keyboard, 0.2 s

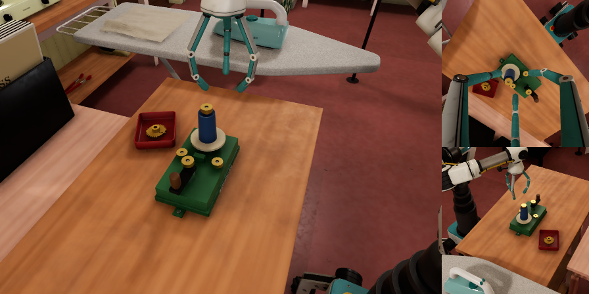R 3 355 559, 0 100 0, -11 0 -99, 69, tips 0 -41 199, 35 20 199, -35 20 199. Camera 598, -1 70 71, 100 1 0

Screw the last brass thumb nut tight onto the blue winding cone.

> d9 r5 s2
